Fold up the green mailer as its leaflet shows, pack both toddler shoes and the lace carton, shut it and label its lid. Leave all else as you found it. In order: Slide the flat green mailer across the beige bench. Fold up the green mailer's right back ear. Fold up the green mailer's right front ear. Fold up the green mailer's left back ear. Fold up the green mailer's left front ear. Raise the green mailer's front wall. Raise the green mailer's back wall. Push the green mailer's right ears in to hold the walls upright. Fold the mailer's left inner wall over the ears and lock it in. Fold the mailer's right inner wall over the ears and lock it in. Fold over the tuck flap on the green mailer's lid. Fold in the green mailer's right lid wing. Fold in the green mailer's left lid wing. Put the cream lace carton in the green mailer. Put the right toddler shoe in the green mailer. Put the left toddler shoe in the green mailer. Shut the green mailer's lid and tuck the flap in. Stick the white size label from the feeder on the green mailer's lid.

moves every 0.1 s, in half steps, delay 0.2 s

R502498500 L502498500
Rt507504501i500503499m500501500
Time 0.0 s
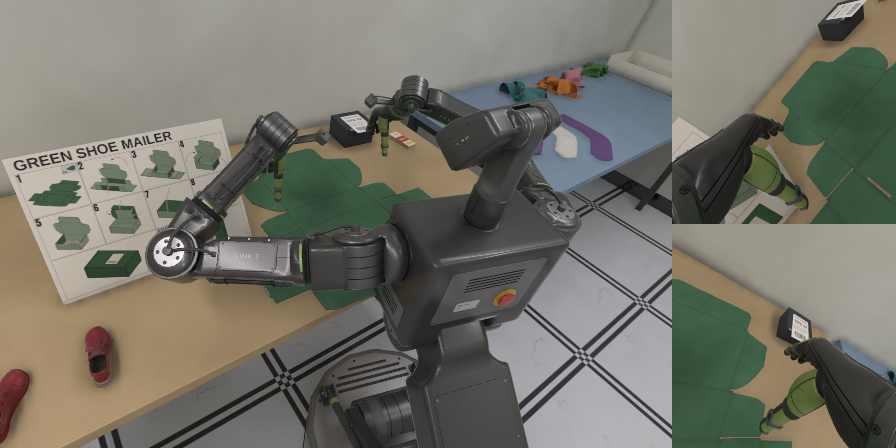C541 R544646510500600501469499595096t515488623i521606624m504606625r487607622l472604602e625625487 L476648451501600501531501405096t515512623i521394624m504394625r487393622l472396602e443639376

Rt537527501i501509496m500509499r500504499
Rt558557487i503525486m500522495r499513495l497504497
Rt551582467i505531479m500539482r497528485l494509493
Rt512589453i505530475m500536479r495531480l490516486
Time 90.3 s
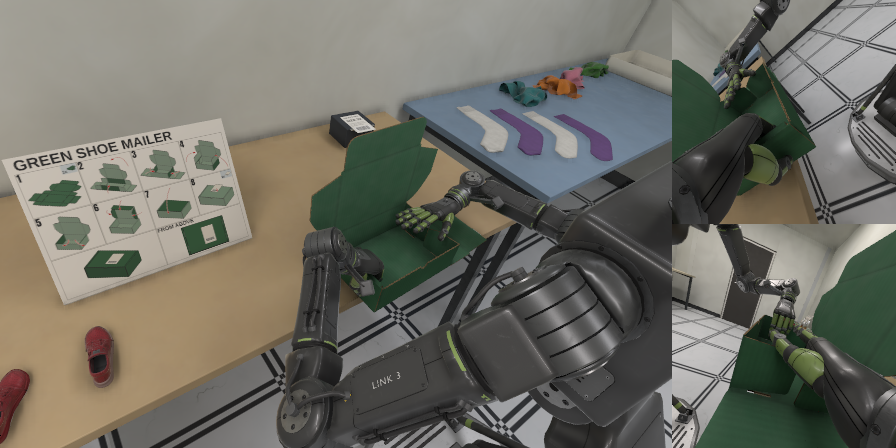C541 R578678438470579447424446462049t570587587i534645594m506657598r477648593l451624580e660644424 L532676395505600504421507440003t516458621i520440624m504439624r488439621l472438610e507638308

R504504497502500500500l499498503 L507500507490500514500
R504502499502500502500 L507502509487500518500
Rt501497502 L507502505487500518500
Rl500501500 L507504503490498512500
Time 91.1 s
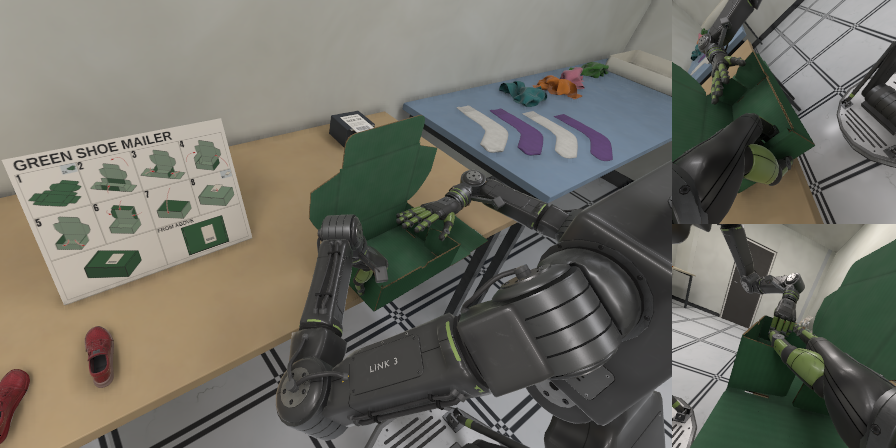C541 R578677439469580448425446462050t569586587i534645594m506657598r477648593l450623583e660644423 L533676396492599494421490440003t515459622i520440624m504440623r488440621l472438610e506638314

hold
Rt500499502 L502500498506500489500t503471484i500514494m500506498
Rt499500502l501500500 L499498496515500477500t501486494i500507498m500503499r500502499
L499494496518498473500t500501500i500499500m500499500r500499500
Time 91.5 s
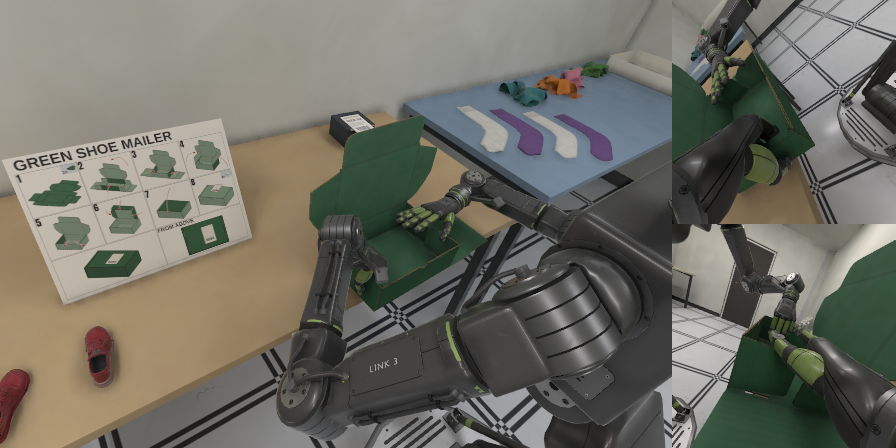C541 R578677439469580448425446462050t570586587i534645594m506657598r477648593l450624581e660644423 L532676396492600495420491440003t515459622i520440624m505440624r487440621l472438610e506638314

Rt499500501 L499490496520498473500t500503500i499497500m500497500r500497500l500497500
R499504494l500502497 L497490496522500472500t500504500i499496500m500496500r500496500l500495500
R492504489t499500500 L497490496524500470500t500511501i500492501m500493501r500493500l500491500
R490504487l499503495 L497490496522498470500t500513502m500495501
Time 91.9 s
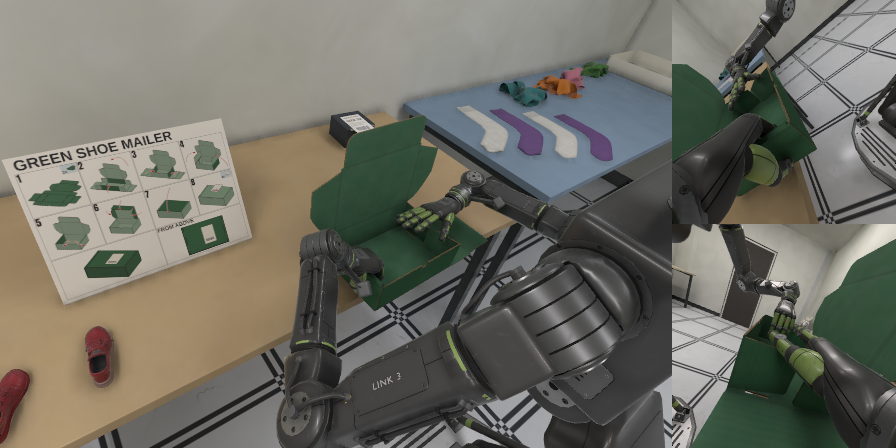C541 R578677438469580448425446461050t570586588i534645594m506657598r477648593l452623584e660644423 L533675396512599509421515440009t515462622i520438624m505438624r487438621l472437610e507638307

R490504487t500499500 L495492495522500470500t500510502i501497501
Rt498500500l499502496 L497492496522500470500r500499501
Rl499502496 L497494496522500472500
Rt498501501l499502496 L497494496522498472500l500501500
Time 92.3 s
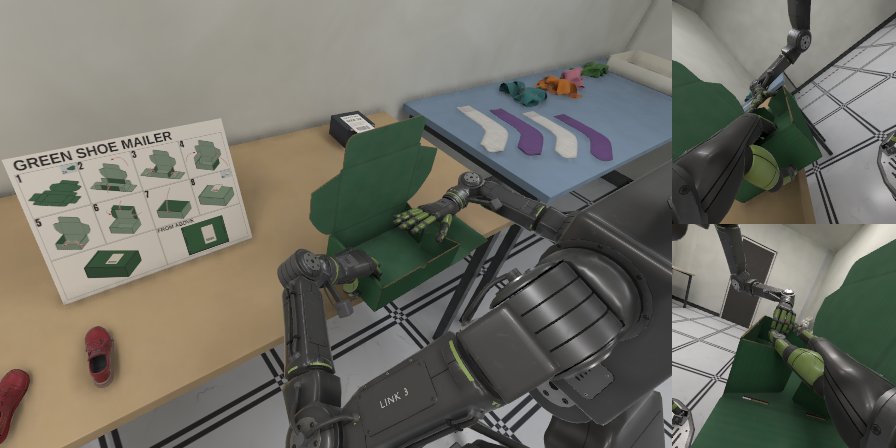C541 R575677437469580448425446462050t569587587i534645594m506657598r477648593l451624582e659645423 L532672396534591525428542445027t515474624i521431625m504432625r487432621l472429610e511641301

Rt498501501l499502495 L497494494520498473500
Rl499502495 L499500496516500475500l501502499
Rt500500501l499503494 L498508498515500479500
Rt501499501l499503494 L500520498510500486500l501503499
